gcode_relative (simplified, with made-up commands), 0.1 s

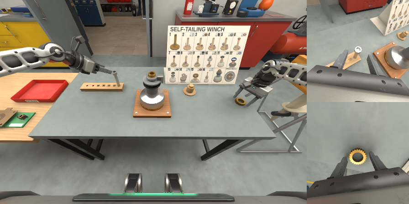R 507 -513 24, 0 0 -100, 87 49 0, 66. L 599 254 166, 57 -48 -67, -65 -76 0, 58. Base. Head 0 50. Camera 117 0 470, 64 0 -77, 0 -100 0

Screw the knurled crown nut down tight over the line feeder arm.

T1 G91 G1 X-0.1 Y0.1 Z-2.4
